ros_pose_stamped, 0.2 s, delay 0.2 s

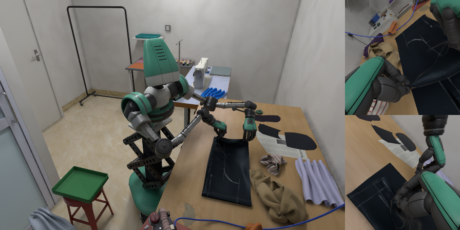R 466 139 903, 10 8 -99, 77 63 13, 0, tips 15 42 123, 23 50 124, 6 49 125, -10 43 56, -22 42 51. L 612 195 901, 5 -13 -99, -40 91 -15, 0, tips 16 -38 125, 22 -51 126, 3 -51 125, -13 -47 122, -27 -49 109. Base. Camera 904 -955 1731, -52 69 -51, 80 60 -1
right_pose: {position: {x: 0.4655, y: 0.1391, z: 0.9025}, orientation: {x: 0.425, y: 0.903, z: 0.059, w: 0.026}}
right_gripper: {position: 0.0000}
right_thumb: {thumb_x: 0.0151, thumb_y: 0.0421, thumb_z: 0.1232}
right_index: {index_x: 0.0234, index_y: 0.0501, index_z: 0.1244}
right_middle: {middle_x: 0.0060, middle_y: 0.0486, middle_z: 0.1247}
right_ring: {ring_x: -0.0100, ring_y: 0.0430, ring_z: 0.0559}
right_little: {little_x: -0.0218, little_y: 0.0418, little_z: 0.0507}
left_pose: {position: {x: 0.6121, y: 0.1948, z: 0.9010}, orientation: {x: -0.204, y: 0.976, z: -0.072, w: 0.013}}
left_gripper: {position: 0.0000}
left_thumb: {thumb_x: 0.0155, thumb_y: -0.0377, thumb_z: 0.1250}
left_index: {index_x: 0.0222, index_y: -0.0510, index_z: 0.1259}
left_middle: {middle_x: 0.0033, middle_y: -0.0510, middle_z: 0.1251}
left_ring: {ring_x: -0.0130, ring_y: -0.0470, ring_z: 0.1219}
left_little: {little_x: -0.0273, little_y: -0.0487, little_z: 0.1094}
base: {forward: 0.0000, left: 0.0000, turn_left: 0.000}

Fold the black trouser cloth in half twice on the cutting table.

right_pose: {position: {x: 0.4536, y: 0.1694, z: 0.8795}, orientation: {x: 0.423, y: 0.905, z: 0.039, w: 0.012}}
right_thumb: {thumb_x: 0.0192, thumb_y: 0.0730, thumb_z: 0.1064}
right_index: {index_x: 0.0197, index_y: 0.0369, index_z: 0.1178}
right_middle: {middle_x: 0.0043, middle_y: 0.0332, middle_z: 0.1150}
right_ring: {ring_x: -0.0102, ring_y: 0.0426, ring_z: 0.0559}
right_little: {little_x: -0.0214, little_y: 0.0416, little_z: 0.0509}
left_pose: {position: {x: 0.6034, y: 0.2159, z: 0.8759}, orientation: {x: -0.193, y: 0.980, z: -0.044, w: 0.007}}
left_thumb: {thumb_x: 0.0197, thumb_y: -0.0752, thumb_z: 0.1052}
left_index: {index_x: 0.0180, index_y: -0.0277, index_z: 0.1146}
left_middle: {middle_x: 0.0047, middle_y: -0.0408, middle_z: 0.1196}
left_ring: {ring_x: -0.0130, ring_y: -0.0475, ring_z: 0.1219}
left_little: {little_x: -0.0276, little_y: -0.0488, little_z: 0.1094}
base: {forward: 0.0000, left: 0.0001, turn_left: 0.000}
